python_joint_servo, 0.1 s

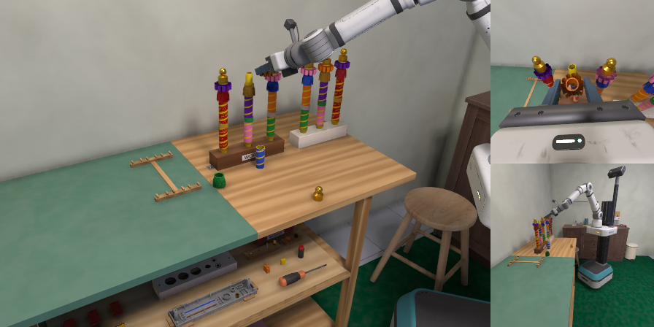R joints -5 34 91 91 -32 110, 799 -57 1120, 73 -47 -50, -54 -84 0, 44. Torso joints 531. Base. Camera 498 1214 1547, 24 -83 -50, -96 -28 1
arm.servo_j([-0.081, 0.593, 1.594, 1.593, -0.553, 1.914])
arm.gripper.move(0.044)
torso.move(0.531)
base.move(0.000, 0.000, 0.000)

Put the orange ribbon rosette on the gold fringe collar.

arm.servo_j([-0.058, 0.633, 1.528, 1.625, -0.535, 1.863])
arm.gripper.move(0.043)
